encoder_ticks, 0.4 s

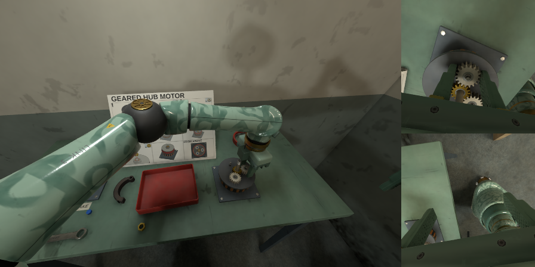R joints 130 85 -92 134 -122 139 -114, 318 -356 234, 0 -1 -100, -92 -38 1, 110. L joints 101 -8 -98 68 125 -99 43, 488 -99 77, 0 0 -100, -89 -45 0, 38. Torso joints 278. Base. Camera 174 14 483, 76 13 -64, 17 -99 0
3522,3017,1004,3570,660,3632,753,110,3199,1960,931,2823,3467,916,2535,38,278,0,0,2048

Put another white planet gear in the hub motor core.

3522,3017,1003,3569,660,3632,752,110,3200,1963,931,2832,3460,922,2538,53,278,0,0,2048
